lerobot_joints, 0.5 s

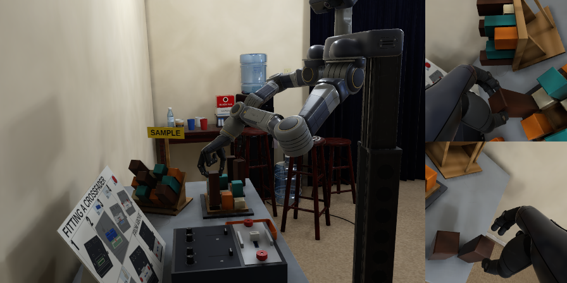R joints 57 79 -110 113 38 -56 66, 467 -171 993, -1 0 -100, 99 16 -1, 52, tips 15 13 124, 24 80 125, 6 80 126, -10 40 66, -22 39 59. L joints 41 60 -91 100 22 -89 62, 519 183 993, -3 21 -98, -99 -16 0, 32, tips 15 -23 124, 24 -70 125, 6 -70 125, -10 -43 56, -22 -42 51. Torso joints 696. Base. Camera 405 1406 1378, 9 -97 -21, -100 -8 -4
{"right_j1.pos": 56.7, "right_j2.pos": 78.9, "right_j3.pos": -110.0, "right_j4.pos": 112.7, "right_j5.pos": 37.6, "right_j6.pos": -56.2, "right_j7.pos": 65.5, "right_grip.pos": 54, "right_thumb_x.pos": 15.3, "right_thumb_y.pos": 13.4, "right_thumb_z.pos": 124.3, "right_index_x.pos": 24.1, "right_index_y.pos": 79.8, "right_index_z.pos": 125.4, "right_middle_x.pos": 6.1, "right_middle_y.pos": 80.1, "right_middle_z.pos": 125.5, "right_ring_x.pos": -9.8, "right_ring_y.pos": 40.3, "right_ring_z.pos": 66.3, "right_little_x.pos": -21.6, "right_little_y.pos": 39.0, "right_little_z.pos": 59.2, "left_j1.pos": 41.4, "left_j2.pos": 60.2, "left_j3.pos": -90.7, "left_j4.pos": 99.8, "left_j5.pos": 21.9, "left_j6.pos": -88.5, "left_j7.pos": 61.9, "left_grip.pos": 34, "left_thumb_x.pos": 15.4, "left_thumb_y.pos": -22.9, "left_thumb_z.pos": 124.3, "left_index_x.pos": 23.7, "left_index_y.pos": -70.2, "left_index_z.pos": 125.3, "left_middle_x.pos": 6.2, "left_middle_y.pos": -70.0, "left_middle_z.pos": 125.2, "left_ring_x.pos": -10.0, "left_ring_y.pos": -42.5, "left_ring_z.pos": 55.9, "left_little_x.pos": -21.9, "left_little_y.pos": -41.9, "left_little_z.pos": 51.2, "t1.pos": 696.2, "forward.pos": 0.0, "left.pos": 0.0, "turn_left.pos": 0.0}

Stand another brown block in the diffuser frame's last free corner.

{"right_j1.pos": 56.8, "right_j2.pos": 79.0, "right_j3.pos": -109.9, "right_j4.pos": 112.7, "right_j5.pos": 37.6, "right_j6.pos": -56.3, "right_j7.pos": 65.5, "right_grip.pos": 54, "right_thumb_x.pos": 15.5, "right_thumb_y.pos": 13.6, "right_thumb_z.pos": 124.3, "right_index_x.pos": 24.1, "right_index_y.pos": 79.7, "right_index_z.pos": 125.5, "right_middle_x.pos": 5.9, "right_middle_y.pos": 79.9, "right_middle_z.pos": 125.5, "right_ring_x.pos": -9.9, "right_ring_y.pos": 40.4, "right_ring_z.pos": 66.4, "right_little_x.pos": -21.4, "right_little_y.pos": 39.0, "right_little_z.pos": 59.2, "left_j1.pos": 42.0, "left_j2.pos": 58.9, "left_j3.pos": -92.1, "left_j4.pos": 99.0, "left_j5.pos": 20.7, "left_j6.pos": -86.8, "left_j7.pos": 61.9, "left_grip.pos": 18, "left_thumb_x.pos": 17.4, "left_thumb_y.pos": -49.2, "left_thumb_z.pos": 116.3, "left_index_x.pos": 22.1, "left_index_y.pos": -56.3, "left_index_z.pos": 121.4, "left_middle_x.pos": 5.7, "left_middle_y.pos": -56.4, "left_middle_z.pos": 120.2, "left_ring_x.pos": -10.2, "left_ring_y.pos": -42.7, "left_ring_z.pos": 55.6, "left_little_x.pos": -21.3, "left_little_y.pos": -41.1, "left_little_z.pos": 51.6, "t1.pos": 695.7, "forward.pos": 0.0, "left.pos": 0.0, "turn_left.pos": 0.0}
